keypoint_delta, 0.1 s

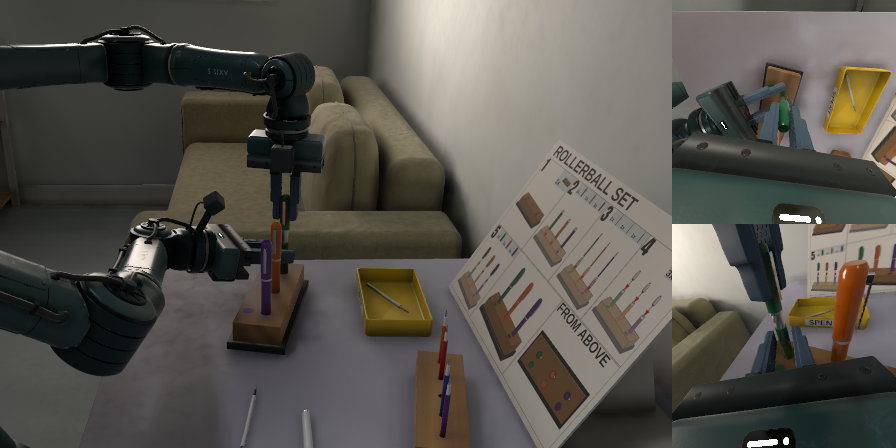R -63 468 984, 88 19 43, 44 -2 -90, 23. L -60 398 987, 0 100 0, 99 0 -11, 15. Base. Camera 548, 2 39 92, 100 -5 0

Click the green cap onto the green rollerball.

R500500500500500500500500500 L500519500485500502515500498 B500500500
